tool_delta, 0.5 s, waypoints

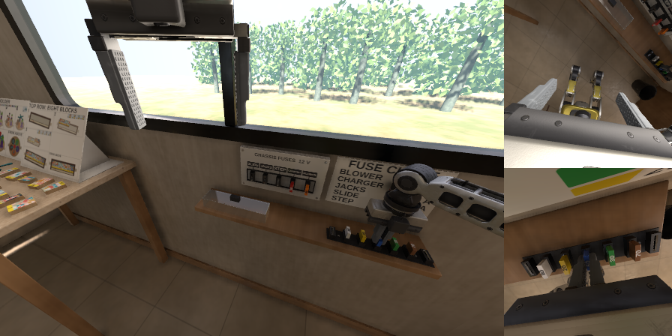R 369 425 316, 0 100 0, 94 0 -33, 8. L -73 48 203, 0 100 0, 99 0 13, 110. Base. Camera 459, 0 51 86, 100 0 0

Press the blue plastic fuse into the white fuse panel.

R498495469500509500492 L500500500 B500500500
